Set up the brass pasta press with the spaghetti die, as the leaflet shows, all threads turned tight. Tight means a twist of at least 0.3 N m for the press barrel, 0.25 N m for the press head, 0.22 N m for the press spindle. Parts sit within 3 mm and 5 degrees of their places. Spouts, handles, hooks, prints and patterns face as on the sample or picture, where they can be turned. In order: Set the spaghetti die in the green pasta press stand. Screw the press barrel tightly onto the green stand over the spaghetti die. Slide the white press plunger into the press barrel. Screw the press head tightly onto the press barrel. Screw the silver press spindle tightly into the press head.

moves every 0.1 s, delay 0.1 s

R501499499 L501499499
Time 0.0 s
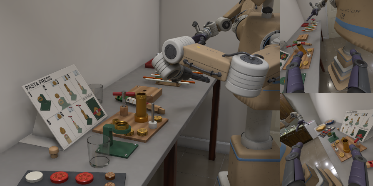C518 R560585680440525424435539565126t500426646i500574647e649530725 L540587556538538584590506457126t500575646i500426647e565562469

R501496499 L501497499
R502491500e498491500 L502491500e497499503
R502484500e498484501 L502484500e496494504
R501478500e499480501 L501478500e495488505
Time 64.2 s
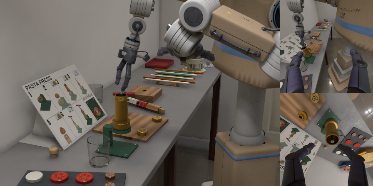C518 R480604594473596494538505408069t500457646i500542646e514508644 L531557504516538591598506481126t500575646i500426647e573540430

R492522544511459496500e501521527
R493521541511457496500e501518518
R494519538510457496500e501516513
R494518536509456496500e501517511
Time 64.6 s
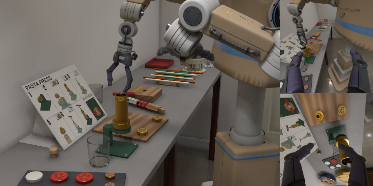C518 R477613612483598496584512447070t500456646i500543646e516516654 L530557505516538591598506481126t500575646i500426647e573540430

R494520534508456496500e500520508
R494524532506457495500e498521501
R495532528505456495500e496524494
R497540521504458496500e495531488
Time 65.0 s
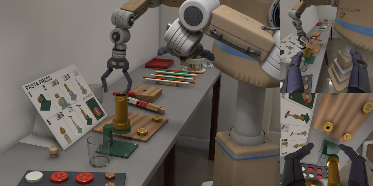C518 R474624627493600498599507511070t500456646i500543646e515525656 L531557505516538591598506481126t500575646i500426647e573540430

R499542512503465497500e495534483
R500540505502473497500e496536478
R501531501501484499500
R502523500501493500500
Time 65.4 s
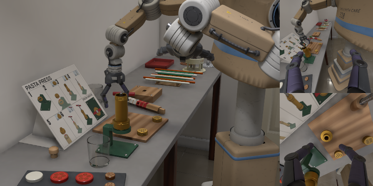C518 R473642631500600500584500555070t500456646i500543646e514539649 L530557505516538591598506481126t500575646i500426647e573540430

R502514500
R502508500500499501500
R501503500
Re501507497
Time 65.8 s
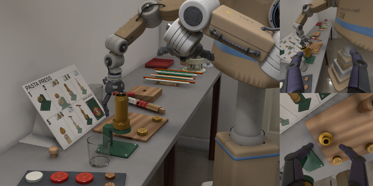C518 R474648631500600500581500558070t500456646i500543646e514542647 L531557505516538591598506481126t500575646i500426647e573540430

hold
R502499501
hold
hold
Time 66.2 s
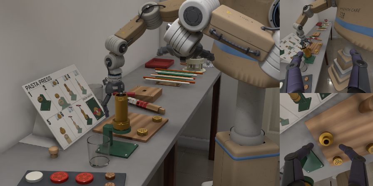C518 R474649631500600500581500558070t500456646i500543646e514544648 L531557505516538591598506481126t500575646i500426647e573540430

hold
hold
R502498500
hold
R502498500
R502498500
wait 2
R502504500t500503500i500495500
R502510501t500507500i500490500
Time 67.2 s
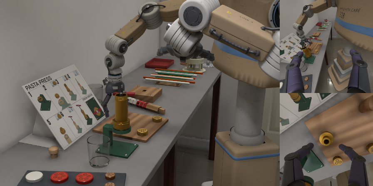C518 R474650631500600500581500558070t500456646i500543646e514544647 L531557505516538591598506481126t500575646i500426647e573540430

R502518501t500503500i500495500
R502523500500500500500t500499500i500502500
R502523500
R502518501
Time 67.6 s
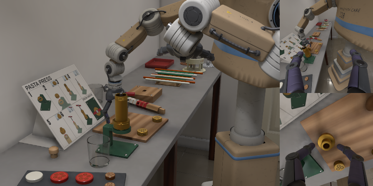C518 R474659631500600500581500558064t500459646i500540646e515553641 L531557505516538591598506481126t500575646i500426647e573540430

R502511501
R502506500
R502503500
hold
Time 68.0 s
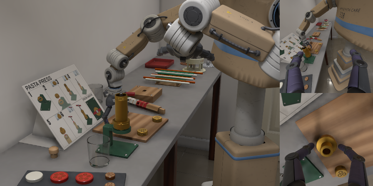C518 R474663631500600500581500558066t500458646i500541646e517557637 L531557505516538591598506481126t500575646i500426647e573540430

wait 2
Rt500505500i500495500
hold
Rt500505500i500495500
Rt500505500i500495500
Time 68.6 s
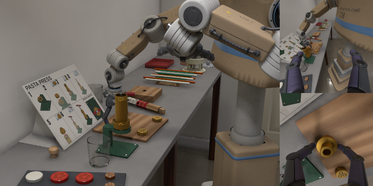C518 R473663631500600500581500558058t500463646i500537646e517557637 L531557505516538591598506481126t500575646i500426647e573540430

Rt500505500i500495500
Rt500501500i500500501
Rt500508499i500487498
Rt500518496i500473493
Rt500525492i500463487
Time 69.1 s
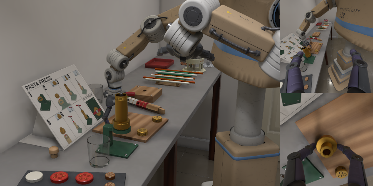C518 R473663631500600500581500558055t500465646i500536647e517557637 L531557505516538591598506481126t500575646i500426647e573540430

hold
Rt500526492i500463487
hold
R503497501
hold
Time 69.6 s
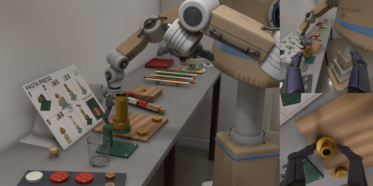C518 R473664631500600500581500558051t500467646i500534646e517557638 L531557505516538591598506481126t500575646i500426647e573540430

R503497501
R503497501
hold
hold
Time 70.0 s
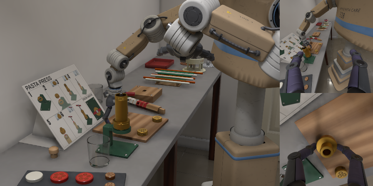C518 R474664631500600500581500558051t500467646i500534646e517557638 L531557505516538591598506481126t500575646i500426647e573540430

R502491500
R502482501500499500500
R503469501500494500500
R503456500500487500500
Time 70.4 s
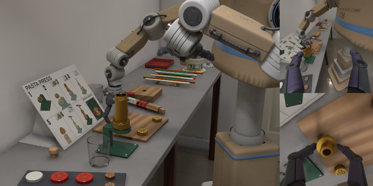C518 R474660631500600500581500559051t500467646i500534646e516553641 L530557505516538591598506481126t500575646i500426647e573540430

R502445501500477500500
R502440501500469499500e497459517
R502438500500461499500
R502437498500455499500e501459508
